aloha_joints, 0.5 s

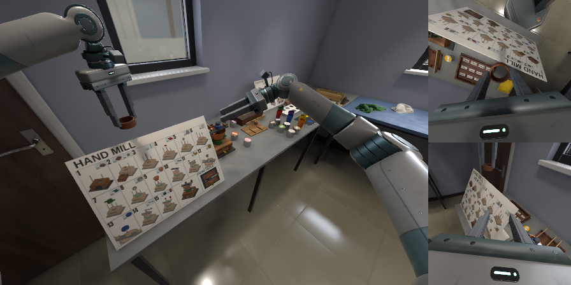R joints 83 28 -66 76 -53 67 -53, 692 24 359, -10 89 -45, 99 10 -1, 56. L joints 121 55 -97 98 111 -106 -60, 560 369 393, -1 -1 -100, -97 25 1, 57. Torso joints 701. Base. Camera 142 10 639, 78 8 -62, 10 -100 0
[2.107, 0.961, -1.691, 1.702, 1.934, -1.846, -1.053, 0.45, 1.446, 0.481, -1.152, 1.326, -0.925, 1.169, -0.918, 0.44, 0.701, 0.000, 0.000, 0.000]

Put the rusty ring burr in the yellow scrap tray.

[1.983, 1.077, -1.763, 1.556, 1.762, -1.744, -1.244, 0.37, 1.444, 0.481, -1.152, 1.328, -0.926, 1.168, -0.919, 0.44, 0.703, 0.000, 0.000, 0.000]
